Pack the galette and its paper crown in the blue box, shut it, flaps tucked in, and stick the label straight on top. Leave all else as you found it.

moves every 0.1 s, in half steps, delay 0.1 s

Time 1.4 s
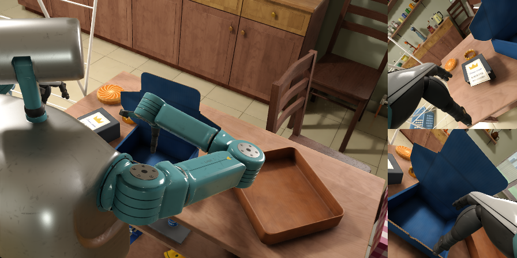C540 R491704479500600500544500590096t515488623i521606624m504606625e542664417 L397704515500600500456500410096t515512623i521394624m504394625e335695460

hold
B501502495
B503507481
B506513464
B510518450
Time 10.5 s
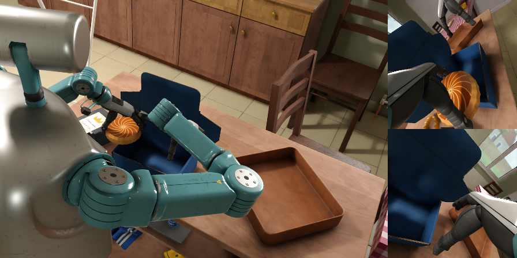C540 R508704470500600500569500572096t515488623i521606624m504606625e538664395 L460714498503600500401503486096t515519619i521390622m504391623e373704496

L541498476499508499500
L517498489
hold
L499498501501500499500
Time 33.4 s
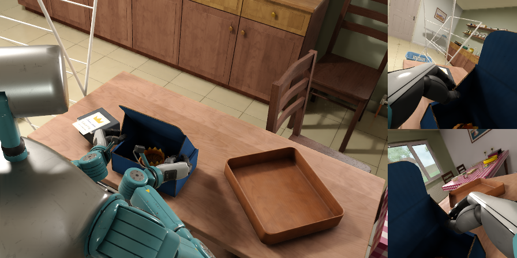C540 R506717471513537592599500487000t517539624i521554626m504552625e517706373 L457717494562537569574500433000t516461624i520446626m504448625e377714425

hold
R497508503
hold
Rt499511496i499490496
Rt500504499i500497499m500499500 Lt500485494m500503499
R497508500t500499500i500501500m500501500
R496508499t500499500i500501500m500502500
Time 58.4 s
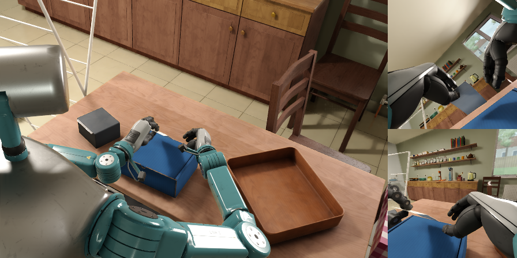C540 R509713487442565549544475586024t515527625i521567626m504566626e542685372 L484703487538553576476585453000t515461623i521447624m504446625e386697450

L500538497497496494500
L499546496497496494500
R496500501 L497542494
R484506507 L496538490497500500500
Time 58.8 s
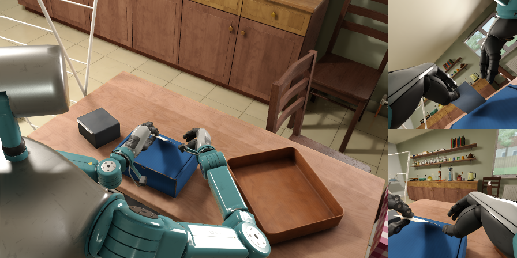C540 R509713487442565549544475586024t515527625i521567626m504566626e542685372 L484709487538553576480585451000t515461623i521447624m504446625e387699447

R472514514 L493532487
R462520522 L493528487496500504500e494504497
R456522524 L491524489493500504500
R461520523 L494522489490500504500
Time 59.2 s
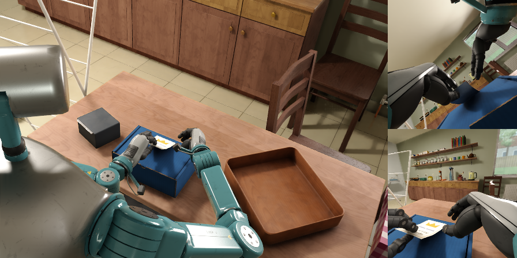C540 R504715490441565549544475586024t515527625i521567626m504566626e538689375 L482716484538555574479584449000t515461623i521447624m504446625e386701445

R468518519 L496522490489500506500
R482510510 L499518496482500510500
L499516499477500511500
L500510500483500509500
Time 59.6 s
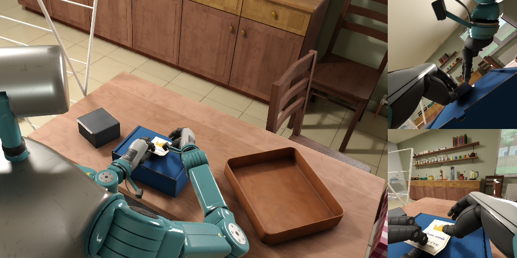C540 R497719494441565549544475586024t515527625i521567626m504566626e532693379 L481721482535563569475577442000t515461623i521447624m504446625e385702444

hold
hold
hold
hold
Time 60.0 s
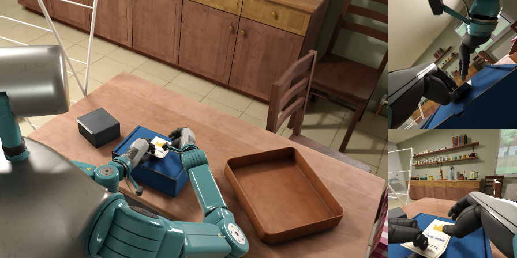C540 R497719494442565549544475586024t515527625i521567626m504566626e532693379 L481723482533570564472572436000t515461623i521447624m504446625e385702444

hold
L499498499
hold
hold
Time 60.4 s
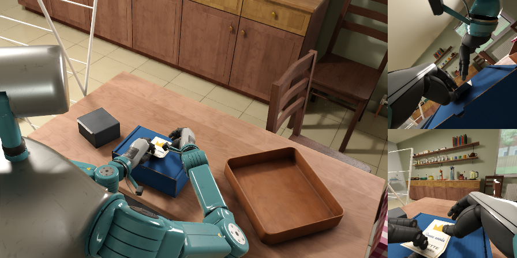C540 R497719494442565549544475586024t515527625i521567626m504566626e532693379 L481722482533570564472572436000t515461623i521447624m504446625e385702444

hold
R492506500
R482514502
R479522504
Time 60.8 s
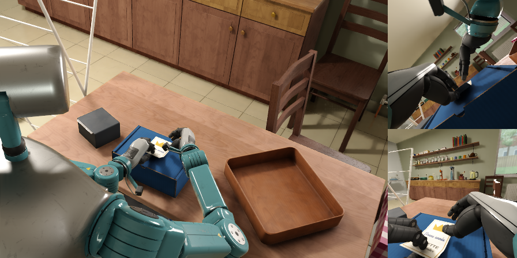C540 R496719494442565549544475586024t515527625i521567626m504566626e532693379 L481722482533570564472572436000t515461623i521447624m504446625e385702444

R484524507
R490520507
R493516504 Lt500501500i500499500m500499500
R497516500 Lt500502500i500498500m500498500
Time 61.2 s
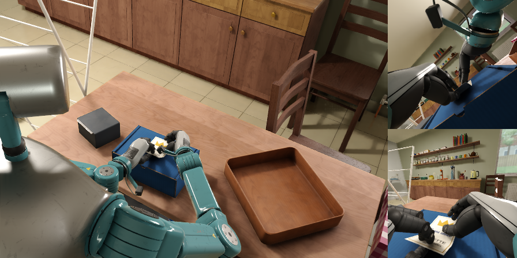C540 R493724495441565549544475586024t516527625i521567626m504566626e528695380 L481722482533570564472572436000t515461623i521447624m504446625e385702444

R499518499 Lt500502500i500497500m500497500
R499518499t497499500 L500498497t500502500i500497500m500497500
R499520499m499500500 L499498496t500503500i500496500m500496500
Rt496498500 L499498496t500503499
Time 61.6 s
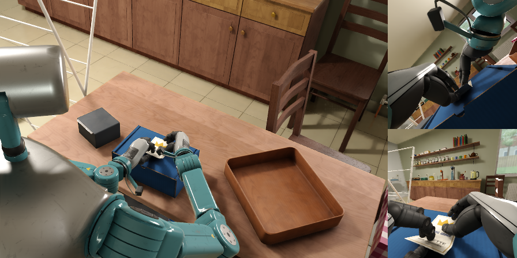C540 R493724495441564549544474586023t518528624i521567626m505567625e527696380 L481722482533570564472572436005t515464624i521445624m504444625e385702444

Rt495498500m499500500 L499496496
L499496496
Rt494497500 L499496493t500500499
hold
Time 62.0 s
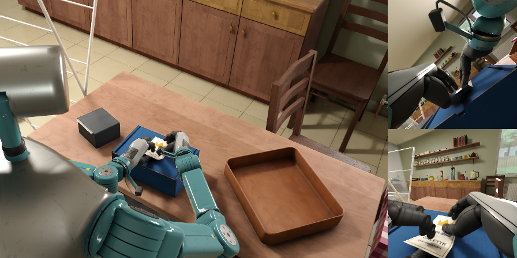C540 R492724495441564550544474586023t518529624i521567626m504567625e527696380 L481722482533570564472572436012t515468623i521442624m504441625e385702444

Rm499499500 Lt500499499
Rt493497500 L499496496t500498500
L499496496
Rt492496501
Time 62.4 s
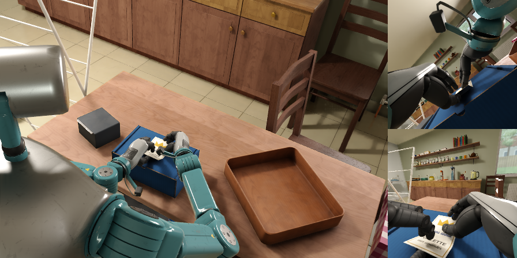C540 R492724495441564550544474586023t517528624i521567626m504567625e527696380 L481722481533570564472572436012t515468623i521442624m504441625e385702444

Rm499499501 L500498497i500498500m500498500
Lt500500501i500497501
Rt492495501 Lt500501501
Rt491495500 Lt500502501i500498501m500499501
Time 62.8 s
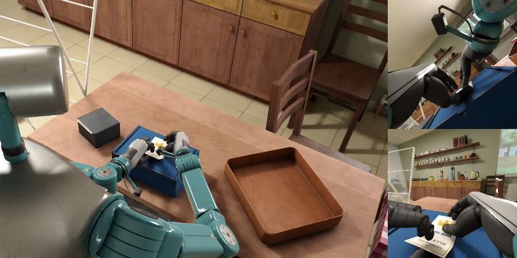C540 R492724495441564550544474586023t517529624i521567626m504567625e527696380 L480721480533570564472572436012t515467623i521440625m504439625e385702444

Rm500499500
Lm500499500
Rt491495500
hold
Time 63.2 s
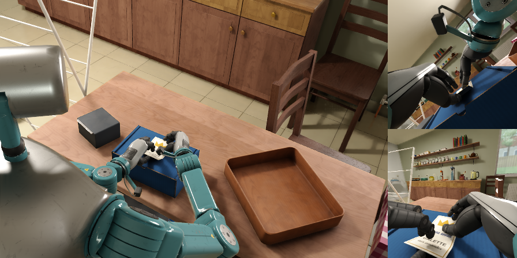C540 R492724495441564550544474586023t517528624i521567626m504566625e527696380 L480721480533570564472572436015t515468624i521438626m504438626e385702444

Rt490494500 L501502504
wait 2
Rt489494500
hold
Rt489493500m501500500 L500500497
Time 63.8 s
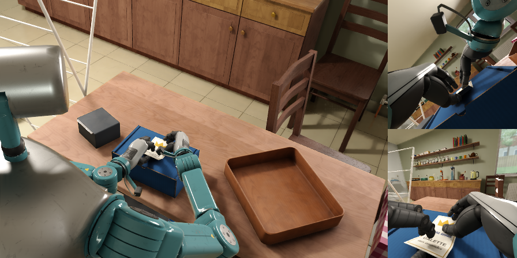C540 R492724495441564550544474586023t516528624i521567626m504566625e527696380 L481722481533570564472572436015t515468624i521438626m504438625e385702444

L496496490
R500514497t488491500i500502500m501502500 L487490479e490500501
R500502497t488490500 L481484468e486502500
R496492490t488489500m500502500 L470478465e476502499
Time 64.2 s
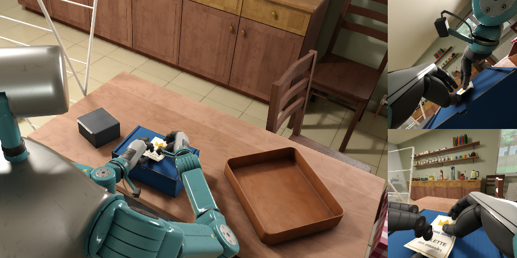C540 R492724495441564549544475586023t516529624i521567626m505567625e527696380 L479720478533570564472572436015t515468624i521438626m504438625e384703444

R487486476t490489500m499501500 L452472472
R477490466t494492500 L433470491
R473500462t499495500 L424474512
R476512468t507504500 L427478520e427480518
